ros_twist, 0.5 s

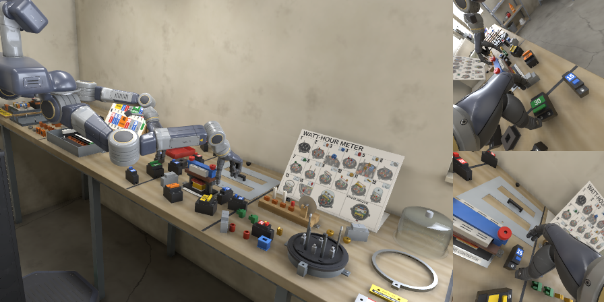R 507 -621 105, 0 0 -100, 100 -3 0, 80, tips 15 -1 124, 24 94 125, 6 94 125, -10 41 66, -21 39 59. L 463 -252 105, 0 0 -100, 22 97 0, 80, tips 15 1 124, 23 -94 126, 7 -94 125, -10 -40 66, -21 -39 60. Base. Camera -471 -1333 658, 76 56 -34, 62 -78 9

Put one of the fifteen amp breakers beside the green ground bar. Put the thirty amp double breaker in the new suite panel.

right_twist: {linear: {x: 0.001, y: 0.006, z: 0.000}, angular: {x: 0.00, y: 0.00, z: 0.00}}
right_gripper: {position: 0.080}
right_thumb: {thumb_x: 0.000, thumb_y: 0.000, thumb_z: 0.000}
right_index: {index_x: 0.000, index_y: 0.000, index_z: 0.000}
right_middle: {middle_x: 0.000, middle_y: 0.000, middle_z: 0.000}
right_ring: {ring_x: 0.000, ring_y: 0.000, ring_z: 0.000}
right_little: {little_x: 0.000, little_y: 0.000, little_z: 0.000}
left_twist: {linear: {x: 0.000, y: 0.004, z: -0.002}, angular: {x: 0.00, y: 0.00, z: 0.00}}
left_gripper: {position: 0.080}
left_thumb: {thumb_x: 0.000, thumb_y: 0.000, thumb_z: 0.000}
left_index: {index_x: 0.000, index_y: 0.000, index_z: 0.000}
left_middle: {middle_x: 0.000, middle_y: 0.000, middle_z: 0.000}
left_ring: {ring_x: 0.000, ring_y: 0.000, ring_z: 0.000}
left_little: {little_x: 0.000, little_y: 0.000, little_z: 0.000}
cmd_vel: {linear: {x: 0.000, y: 0.000}, angular: {z: 0.000}}
